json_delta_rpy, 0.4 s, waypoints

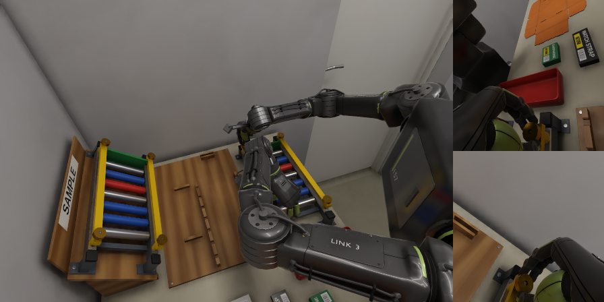R 531 -295 97, 1 0 -100, 57 -82 1, 18, tips 14 30 124, 24 63 125, 6 63 125, -10 43 56, -22 42 51. L 340 -21 95, 0 0 -100, 90 -43 0, 18, tips 14 -31 123, 24 -63 125, 6 -63 125, -10 -43 56, -22 -42 51. Base. Camera 329 420 782, 26 -67 -70, -95 -31 -6

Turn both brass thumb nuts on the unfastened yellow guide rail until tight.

{"right": {"position": {"x": 1.2, "y": 1.0, "z": 0.7}, "rotation": {"roll": 0.0, "pitch": 0.1, "yaw": 2.0}, "grip": 0.03, "thumb": {"thumb_x": 4.8, "thumb_y": 21.2, "thumb_z": -7.0}, "index": {"index_x": -1.0, "index_y": -12.3, "index_z": -3.1}, "middle": {"middle_x": -0.8, "middle_y": -8.3, "middle_z": -3.1}, "ring": {"ring_x": -0.1, "ring_y": -0.3, "ring_z": 0.1}, "little": {"little_x": 0.7, "little_y": -0.8, "little_z": 0.6}}, "left": {"position": {"x": -0.6, "y": -0.7, "z": 3.4}, "rotation": {"roll": 0.1, "pitch": 0.0, "yaw": 2.0}, "grip": 0.03, "thumb": {"thumb_x": 2.9, "thumb_y": -21.1, "thumb_z": -7.0}, "index": {"index_x": -2.1, "index_y": 11.8, "index_z": -3.9}, "middle": {"middle_x": -0.4, "middle_y": 9.9, "middle_z": -4.0}, "ring": {"ring_x": -0.1, "ring_y": -0.3, "ring_z": -0.2}, "little": {"little_x": 0.7, "little_y": 0.8, "little_z": 0.6}}, "base": {"forward": -0.1, "left": 0.0, "turn_left": 0.0}}
